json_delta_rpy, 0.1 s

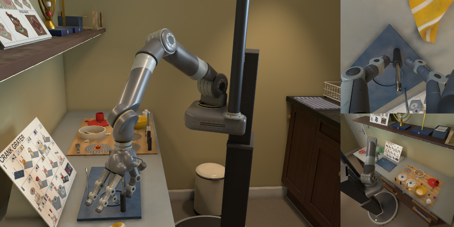R 272 613 77, 1 3 -100, 42 90 3, 31, tips 0 -28 176, 30 125 157, 0 26 178, -30 121 160. Base. Camera -135 1534 672, 24 -93 -28, -96 -26 3

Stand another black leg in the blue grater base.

{"arm": {"position": {"x": -0.4, "y": -0.7, "z": 16.9}}}
